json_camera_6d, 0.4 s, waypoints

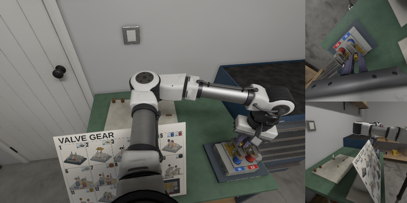R 336 157 553, 0 71 71, -93 -25 26, 13. Base. Camera 658, 0 -71 -70
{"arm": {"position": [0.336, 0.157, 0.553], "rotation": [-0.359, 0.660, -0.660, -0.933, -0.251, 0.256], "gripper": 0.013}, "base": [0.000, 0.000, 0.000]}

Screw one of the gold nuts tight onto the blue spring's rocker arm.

{"arm": {"position": [0.336, 0.159, 0.556], "rotation": [-0.896, 0.317, -0.312, -0.445, -0.630, 0.636], "gripper": 0.003}, "base": [0.000, 0.000, 0.000]}
